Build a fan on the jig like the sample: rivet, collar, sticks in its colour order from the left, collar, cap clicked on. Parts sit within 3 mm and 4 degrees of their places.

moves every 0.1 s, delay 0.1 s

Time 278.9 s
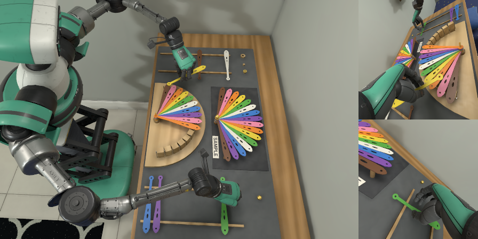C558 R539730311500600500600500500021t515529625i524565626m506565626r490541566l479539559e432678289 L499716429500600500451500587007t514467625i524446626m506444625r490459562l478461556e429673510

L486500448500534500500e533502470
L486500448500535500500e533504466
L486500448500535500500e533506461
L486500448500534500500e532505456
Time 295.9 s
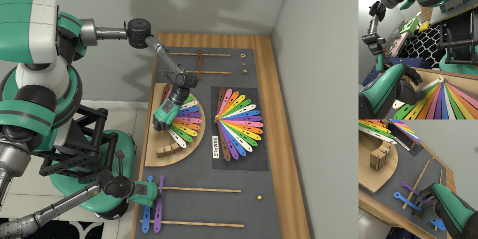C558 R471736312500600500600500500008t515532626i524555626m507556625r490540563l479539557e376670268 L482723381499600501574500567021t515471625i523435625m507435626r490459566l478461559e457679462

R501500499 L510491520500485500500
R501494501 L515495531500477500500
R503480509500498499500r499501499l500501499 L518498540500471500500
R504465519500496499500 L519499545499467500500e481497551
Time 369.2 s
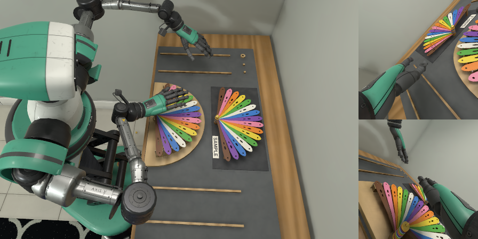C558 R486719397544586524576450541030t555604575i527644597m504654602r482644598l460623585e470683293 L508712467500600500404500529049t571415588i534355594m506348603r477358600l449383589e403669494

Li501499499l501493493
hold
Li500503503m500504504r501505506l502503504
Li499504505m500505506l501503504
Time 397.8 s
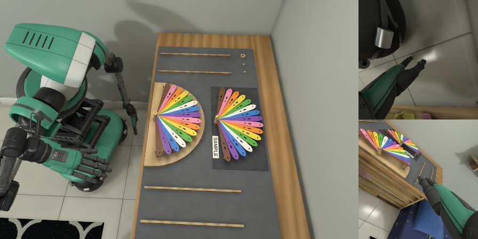C558 R416700326500600500600500494030t555604575i527644597m504654602r483644598l460623585e346720308 L429917498577563508557426535049t569412587i534354593m505344599r477352594l451377584e396787518

L501509502498500500500
L500507503
L499504503
hold
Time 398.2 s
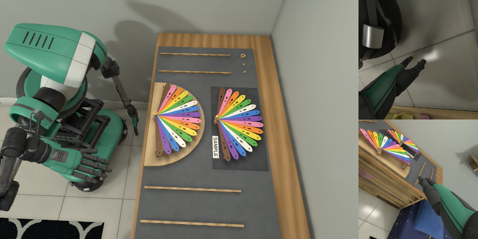C558 R416700326500600500600500494030t555604575i527644597m504654602r483644598l460623585e346720308 L430920499577563506557426537049t569412587i534354593m505344599r477352594l451377584e392790513

L500500500
hold
L500500500
hold
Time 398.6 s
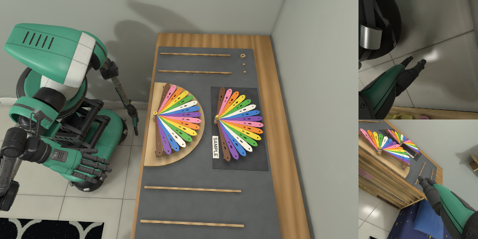C558 R416700326500600500600500495030t555604575i527644597m504654602r483644598l460623585e346720308 L430920499577563506557426537049t569412587i534354593m505344599r477352594l451377584e391790513

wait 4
L499500500
hold
hold
hold
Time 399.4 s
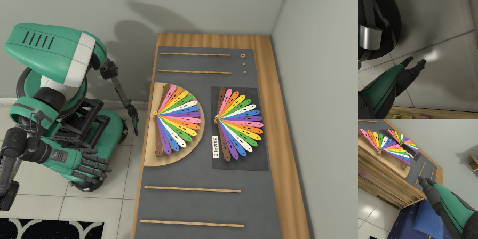C558 R416700326500600500600500494030t555604575i527644597m504654602r483644598l460623585e346720308 L430920499577563506557426537049t569412587i534354593m505344599r477352594l451377584e391790513

L501500500
L502501500
hold
L501501499
L503502499
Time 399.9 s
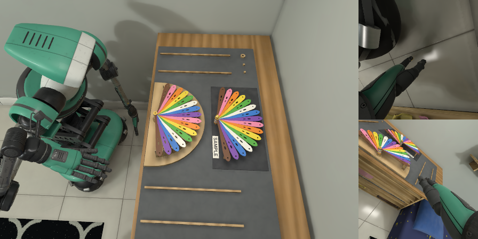C558 R416700326500600500600500494030t555604575i527644597m504654602r483644598l460623585e346720308 L430921499577563506557426537049t569412587i534354593m505344599r477352594l451377584e391790511

L502504500e489506483
L500506501e488507477
L496507502e492507477
L499505501e500505479
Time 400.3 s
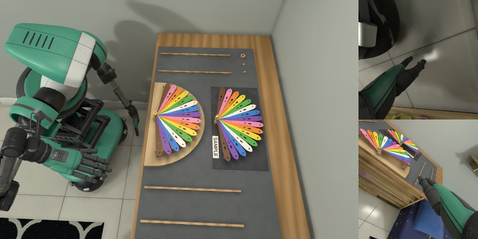C558 R415700326500600500600500494030t555604575i527644597m504654602r483644598l460623585e346720308 L431923499577563506557426537049t569412587i534354593m505344599r477352594l451377584e387793504

L498505500e505504481
L499503499e507502486
L500502499e506501492
L500501500e503501497
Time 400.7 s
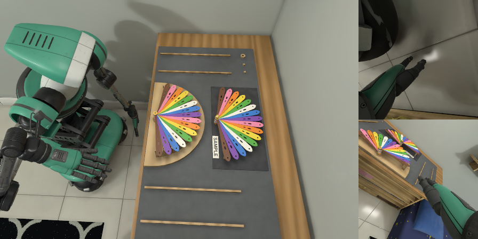C558 R416700326500600500600500494030t555604575i527644597m504654602r483644598l460623585e345720308 L430924499578563506557426537049t569412587i534354593m505344599r477352594l451377584e389794498

Le501501499
hold
hold
L501499500
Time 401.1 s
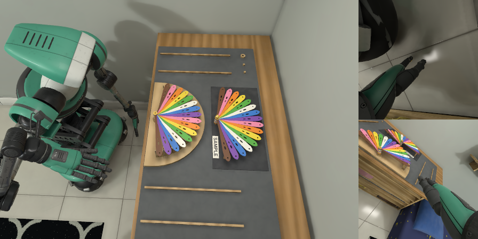C558 R416700326500600500600500494030t555604575i527644597m504654602r483644598l460623585e346720308 L430925499578563506557426537049t569412587i534354593m505344599r477352594l451377584e389794498

L502499500
L502500501
hold
L501500500
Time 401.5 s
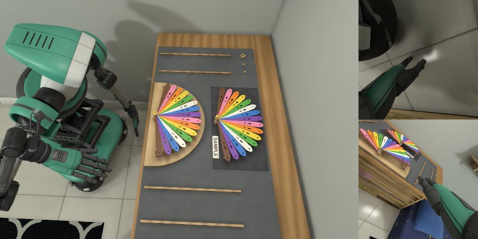C558 R416700326500600500600500494030t555604575i527644597m504654602r483644598l460623585e346720308 L431925499578563506557426537049t569412587i534354593m505344599r477352594l451377584e390794497

hold
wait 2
Lt500499500l499499498
Lt498495496i498501501
Lt495491492i495502503r501500501l501499499
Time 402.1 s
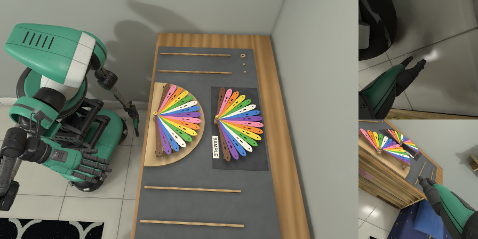C558 R416700326500600500600500494030t555604575i527644597m504654602r483644598l460623585e346720308 L431925499578563506557426537047t569411586i534354593m505344599r477352594l451378584e390794497

Lt490487490i494502503m499500500r503501501l505498499
Lt490490493i495502502m499503503r504501502l507497498
Lt493494497i497501501r504502503l507498499
Lt494497499m500504504l504499499
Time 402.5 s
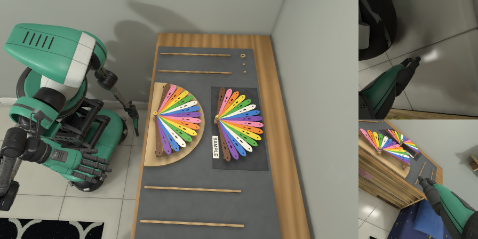C558 R416700326500600500600500494030t555604575i527644597m504654602r483645598l460623585e346720308 L431925499578563506557426537031t559398576i528357597m504348604r481353596l458376583e390794497

Li498500501m501499498r501501501
Lt498498498i498500501
Lm501496494r500501500l500499498
Lt499499499i498501501m501496494l500499498
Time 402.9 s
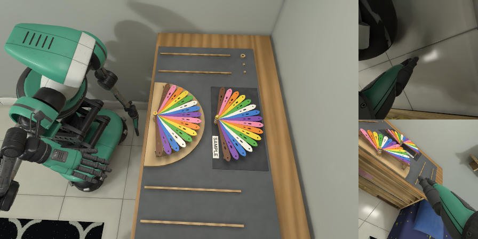C558 R416700326500600500600500494030t555604575i527644597m504654602r483644598l460623585e346720308 L431925499578563506557426537028t555396574i527356597m503350606r482355597l460377586e390794497

Lt501500500i498503502m502496493
Lt500501500i498502501m502496493r500499500l500499498
Li499498498m502496493l499497497
Lt497499500i499498498m502497493
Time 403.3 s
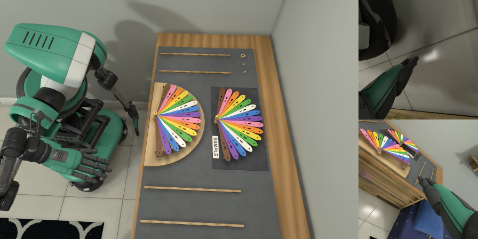C558 R416700326500600500600500494030t555604575i527644597m504654602r483644598l460623585e346720308 L431925499578563506557426537029t557397574i527358598m504348604r482354597l460378587e390794497

Lt498499500i499498497m502497493r500500499
Lt494497500r500499498l500501500
Lt501500500i498498498m502496492r500500499
Lm502499498r500501501l500501501
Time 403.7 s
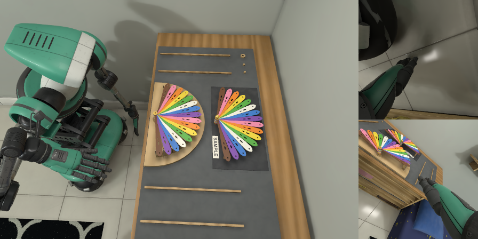C558 R416700326500600500600500494030t555604575i527644597m504654602r483644598l460623585e346720308 L431925499578563506557426537030t554395574i527356596m504344595r482354596l460377585e390794497

Lt501501500m502500501r500501501
Lt501501500i498500501m502502504
Lm502502504
L500499500t501500500i499500500m503502504
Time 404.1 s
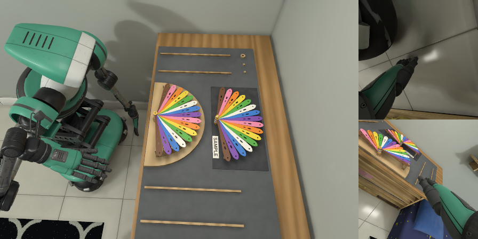C558 R416700326500600500600500494030t555604575i527644597m504654602r483644598l460623585e346720308 L431925499578563506557426537031t555396574i527356596m504344597r482355597l460377585e390794497

L501498501i498501501
L501496501m503502503
L504494501i498500499m502502503
L503492500m502502503
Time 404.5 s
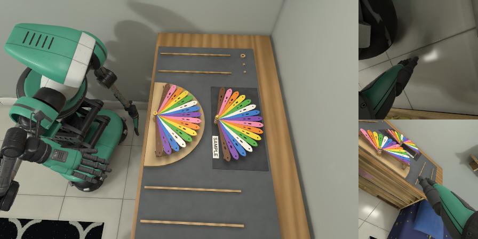C558 R416700326500600500600500495030t555604575i527644597m504654602r483644598l460623585e346720308 L431923499578563506557426537030t556396574i527357597m504345600r482355597l460377585e388793502

L504490495499501499500m502500501e506492530
L502490493i498500500m502502502e517490530
L497491499i498499499e522488527
L494491504500500501500i498499500m502502502e519489523
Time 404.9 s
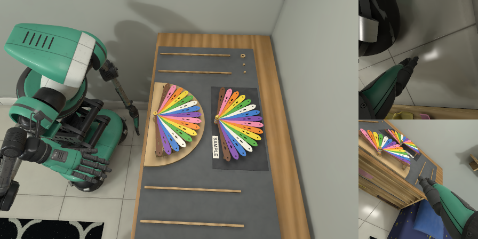C558 R416700326500600500600500494030t555604575i527644597m504654602r483644598l460623585e346720308 L433920498578562505556426537029t556396574i527357597m504347602r482355597l460377585e394789513

L494491504e513490519
L498491501500500501500i498500500e510492514
L499491500i498501501m503502502
L500493499
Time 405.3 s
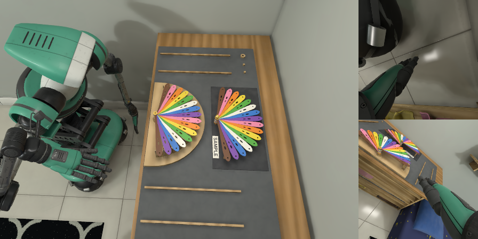C558 R416700326500600500600500494030t555604575i527644597m504654602r483644598l460623585e345720308 L431916499577563506557427537029t556396574i527357597m504348603r482355597l460377585e398786520

L500495500i498500499m503501502
L501496500m503501502
Lm503500500
Li498500500m503499499
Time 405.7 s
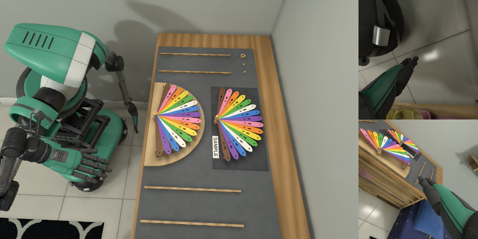C558 R416700326500600500600500494030t555604575i527644597m504654602r483644598l460623585e345720308 L431915499577563506557427537028t556396574i527357596m504349604r482355597l460377585e399784522

hold
Li497501501m502499499
Lm502499499
hold
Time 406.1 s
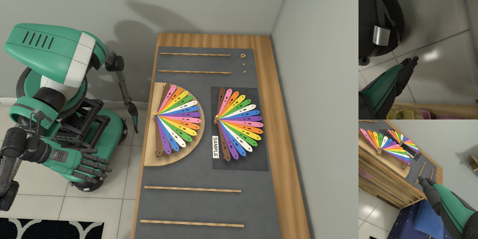C558 R416700326500600500600500494030t555604575i527644597m504654602r483644598l460623585e345720308 L431915499577563506557427537029t556396574i527358598m504347602r482355597l460377585e399784522

Li498500501m502499499
Lm502499498
Li498500500
Li498498498
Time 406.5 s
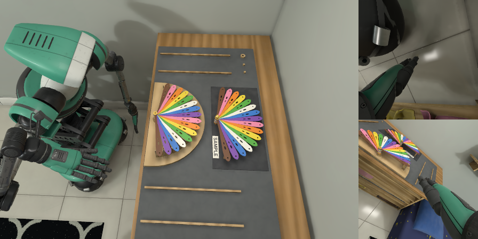C558 R416700326500600500600500494030t555604575i527644597m504654602r483644598l460623585e345720308 L431915499577563506557427537029t556396574i526358599m504345600r482355597l460377585e399784522

Lm502502502
Li498498498
Li498499498
Li498498498m502502502
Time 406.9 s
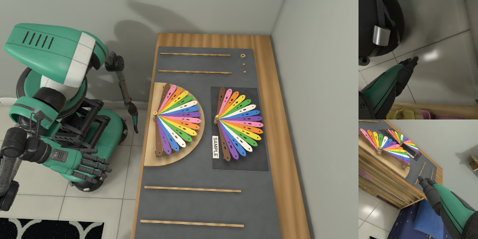C558 R416700326500600500600500494030t555604575i527644597m504654602r483645598l460623585e345720308 L431915499577563506557427537030t556396574i527356597m504346601r482355597l460377585e399784522

Li498499499m503502503
hold
hold
hold
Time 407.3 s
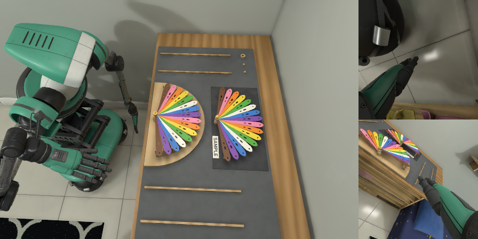C558 R416700326500600500600500494030t555604575i527644597m504654602r483644598l460623585e345720308 L431915499577563506557427537029t556396574i527356596m504347603r482355597l460377585e399784522

hold
Lm503500500
hold
Lm503500499
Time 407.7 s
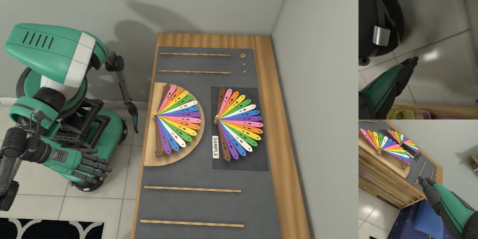C558 R416700326500600500600500494030t555604575i527644597m504654602r483644598l460623585e345720308 L431915499577563506557427537029t556396574i527356596m504347603r482355597l460377585e399784522

L500500499m503500499
L501499498500502500500
L503499497500504500500i499500499m503500500
L505498496500507500500m503501501
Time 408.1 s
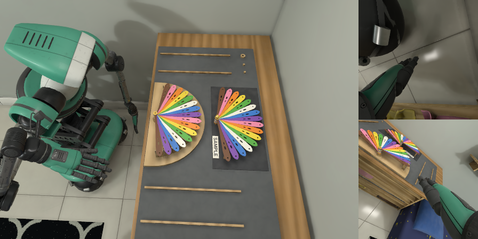C558 R416700326500600500600500494030t555604575i527644597m504654602r483644598l460623585e345720308 L431914498578563504558427535029t556396574i527356596m504347602r482355597l460377585e400784522

L506498493500510500500m503501502
L507497492500512500500i498500500
L509497491500513500500i498500499m503500501
L509498491500513500500m503500500
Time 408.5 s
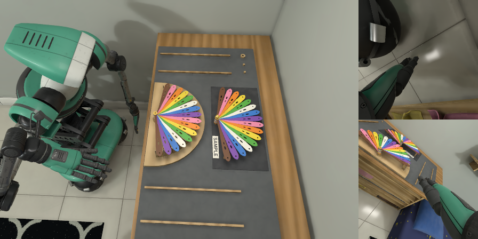C558 R416700326500600500600500494030t555604575i527644597m504654602r483644598l460623585e345720308 L434914495577563491563427526029t556396574i527356596m505347603r482355597l460377585e404783522

L509498490500513500500i498501501
L508497491500513500500m502502502
L508497492500513500500m502499499
L508498492500512500500m501499499
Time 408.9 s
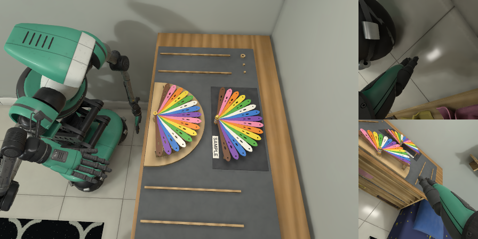C558 R416700326500600500600500494030t555604575i527644597m504654602r483644598l460623585e345720308 L437913490574563477567427514028t556396574i527358597m505347603r482355597l460377585e408782521

L507498493500510500500i497500501m501499498
L505498495500507500500m501499498
L503499497500504500500m501500499
L501500498500502500500i498499499m502501500
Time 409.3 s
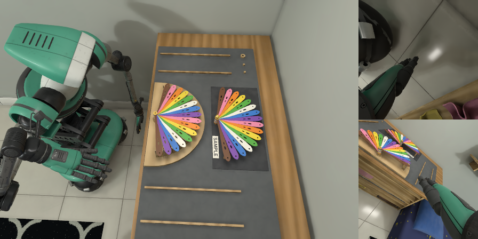C558 R416700326500600500600500494030t555604575i527644597m504654602r483644598l460623585e345720308 L440912488571563469568427506029t556396574i526358598m504346600r482355597l460377585e411782520

Lm502501501
Li499498498
L500499500m502499500
Lm502501501
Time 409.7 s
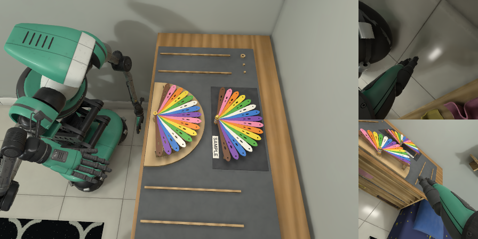C558 R416700326500600500600500494030t555604575i527644597m504654602r483644598l460623585e345720308 L440912487571563469568427506030t556396574i527356596m504345600r482355597l460377585e411782520

Lm502502502
Lm502502503
Lm502502503
Lm502501502
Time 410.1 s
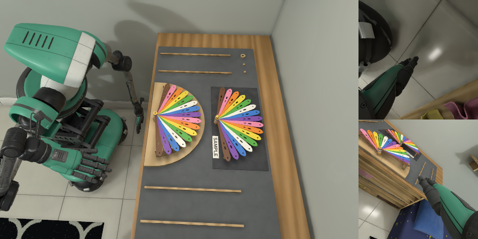C558 R416700326500600500600500494030t555604575i527644597m504654602r483644598l460623585e345720308 L440912488571563469568427506029t556396574i527356596m504347602r482355597l460377585e411782520

Lm502500500
Lm502501501
Li499500499m502503502
Lm502501501
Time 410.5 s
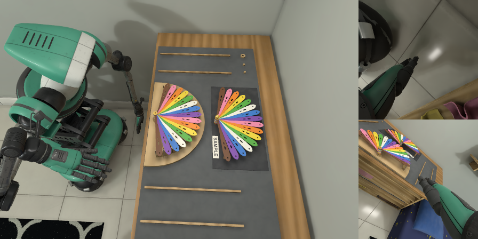C558 R416700326500600500600500494030t555604575i527644597m504654602r483644598l460623585e345720308 L440912488571563469568427506029t556396574i526356596m505348604r482355597l460377585e411782520

Lm502499498
hold
Li499501500m501498498
Lm501500499
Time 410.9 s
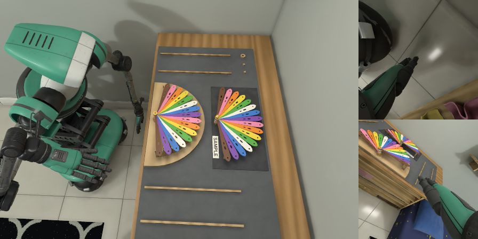C558 R416700326500600500600500494030t555604575i527644597m504654602r483644598l460623585e345720308 L440912488571563469568427506029t556396574i526356596m505347602r482355597l460377585e411782520

Li499501501m501500500
Lm501500499
Lm500501501
Lm500501501
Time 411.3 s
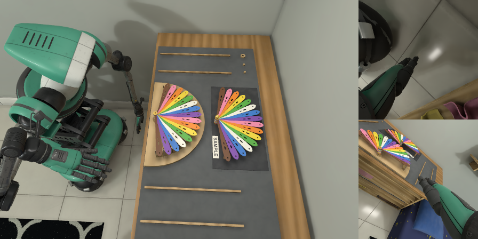C558 R416700326500600500600500494030t555604575i527644597m504654602r483644598l460623585e345720308 L440912488571563469568427506029t556396574i526357596m505347602r482355597l460377585e411782520

hold
Li500500501m501500501
hold
hold
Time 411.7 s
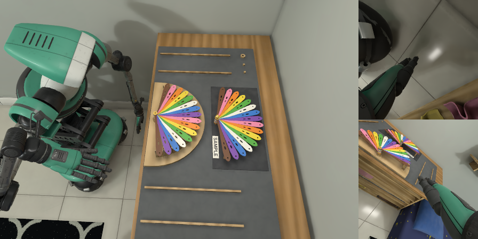C558 R416700326500600500600500494030t555604575i527644597m504654602r483644598l460623585e345720308 L440912488571563469568427506029t556396574i527357597m505348603r482355597l460377585e411782520

Li500499500m500499499
Lm500498498 B498496503
B495487509
Li500499499 B490476517
